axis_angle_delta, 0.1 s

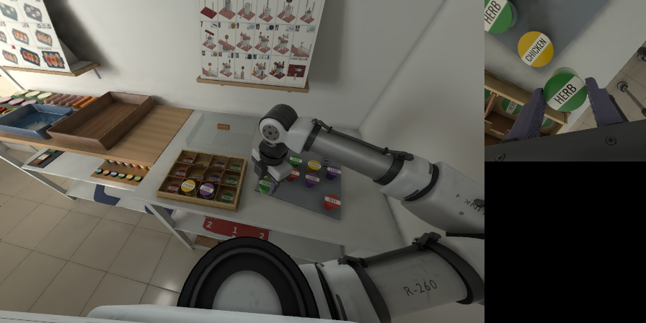R 533 -55 107, 0 -1 -100, -79 -61 1, 48. Base. Camera 248 5 535, 65 4 -76, 6 -100 0

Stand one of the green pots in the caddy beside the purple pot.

position: -0.2 5.3 -0.2; rotation: 0.99 -0.12 0.07 0.3; gripper: 4.6
